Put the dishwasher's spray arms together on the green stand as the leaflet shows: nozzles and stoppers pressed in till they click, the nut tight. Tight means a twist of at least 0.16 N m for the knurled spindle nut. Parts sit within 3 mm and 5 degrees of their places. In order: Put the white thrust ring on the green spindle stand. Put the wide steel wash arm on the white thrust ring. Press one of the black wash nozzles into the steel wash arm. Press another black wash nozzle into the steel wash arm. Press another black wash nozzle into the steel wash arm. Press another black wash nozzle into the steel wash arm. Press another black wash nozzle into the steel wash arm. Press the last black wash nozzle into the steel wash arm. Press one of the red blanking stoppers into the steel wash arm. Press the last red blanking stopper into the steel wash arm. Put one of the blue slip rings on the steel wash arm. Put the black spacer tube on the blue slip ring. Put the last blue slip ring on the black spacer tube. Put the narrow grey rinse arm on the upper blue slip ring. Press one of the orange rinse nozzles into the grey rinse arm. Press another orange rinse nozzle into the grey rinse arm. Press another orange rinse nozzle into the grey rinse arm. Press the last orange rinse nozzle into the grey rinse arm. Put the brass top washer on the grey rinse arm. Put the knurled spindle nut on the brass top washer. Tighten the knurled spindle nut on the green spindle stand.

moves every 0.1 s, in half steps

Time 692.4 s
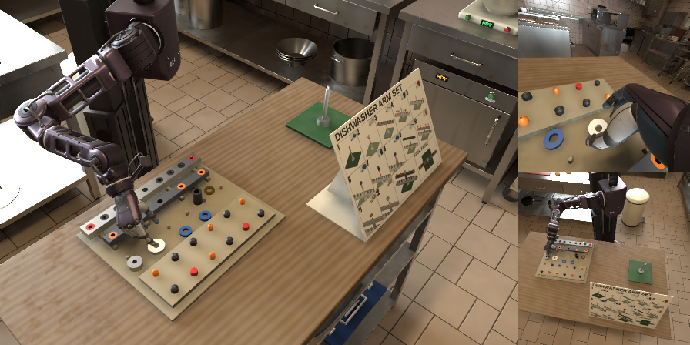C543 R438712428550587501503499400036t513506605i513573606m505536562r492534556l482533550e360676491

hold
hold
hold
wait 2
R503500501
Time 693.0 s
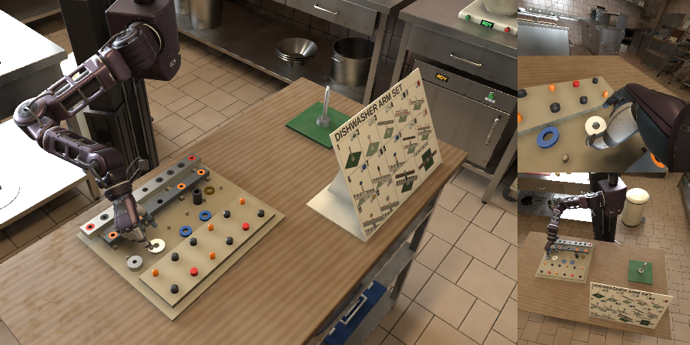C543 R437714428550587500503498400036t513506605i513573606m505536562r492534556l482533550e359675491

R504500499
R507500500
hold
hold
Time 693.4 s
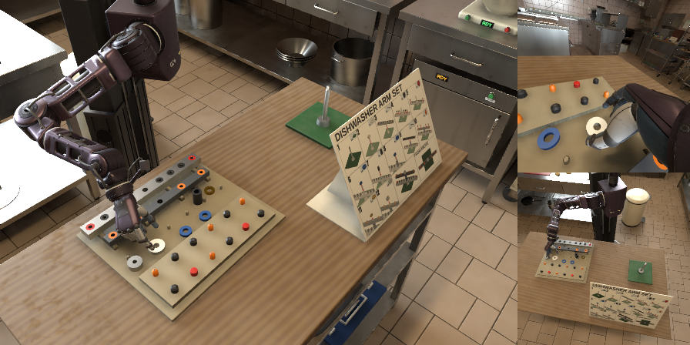C543 R438714427550587500503498400036t513506605i513573606m505536562r492534556l482533550e360676491

hold
R503516498
R505532494
R505536494
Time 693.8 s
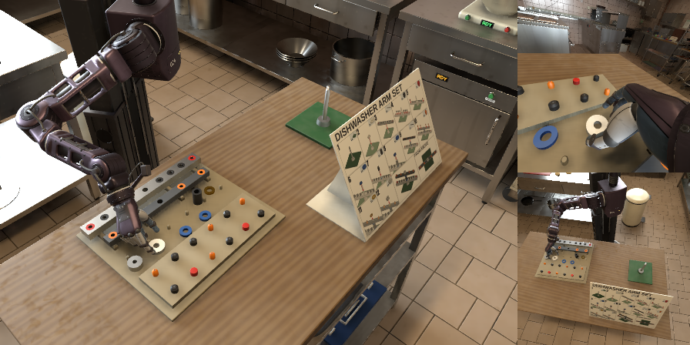C543 R438718426550587500503498400036t513506605i513573606m505536562r492534556l482533550e361677490

R503528498
R502522499
R501520502e503500498
R501512502e502496496
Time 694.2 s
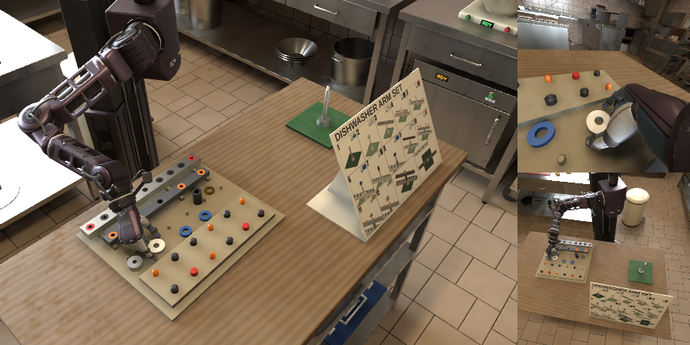C543 R438722426550586500503498400036t514506605i513573606m505536562r492534556l482533550e361678490

Re501496497
R504506502
Rt498499500
Rt497499499
Rt498510500i500490500
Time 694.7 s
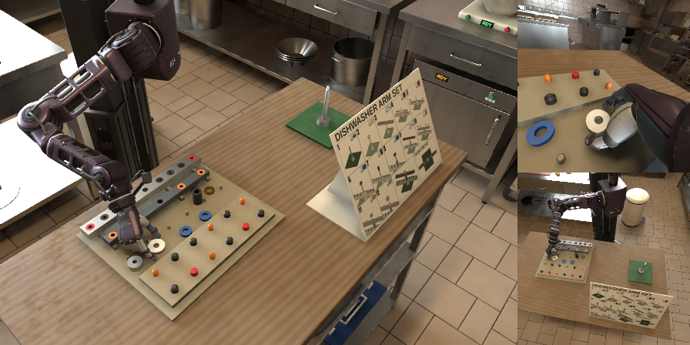C543 R438722426550586500503499400036t514506604i513573606m505536562r492534556l482533550e361677490

R506504501t498503500i500497500r500500499l500500499
R506504501t499510500i501492500m500500498r500500498l500500498
Rt499517498i501487498m500500497r500500497l501500498
Rt499518498i501486498l501500498
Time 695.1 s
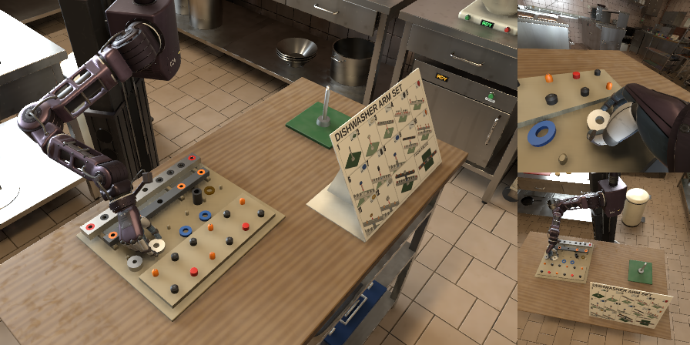C543 R439722426550586500503499400022t515514604i513562605m505536560r492534553l482533548e362677490

Rt499518497i501487497m501500497r500500498l501500498
Ri501487497r500500498
Rt498514498i501489498m500500497r500500498l500500498
Rt497511498i500492498r500500498
Rt497508499i500494499m500500497r500500498l500500498
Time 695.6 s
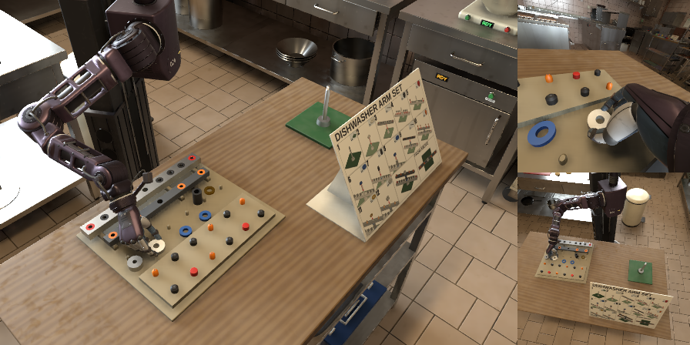C543 R439722426550586500503498400021t515515604i513562605m505536556r492533550l482533546e362678490

Rt497506499i500496499r500501498l500501498
Rt497504500i500497500m500501499r500501499l500501499
Rt497503500i500498500m500500501r500501501l500500501
Rm500500502
R502494503m500500503r500500502l500500502
R502476503t497502500i501499500r500500502
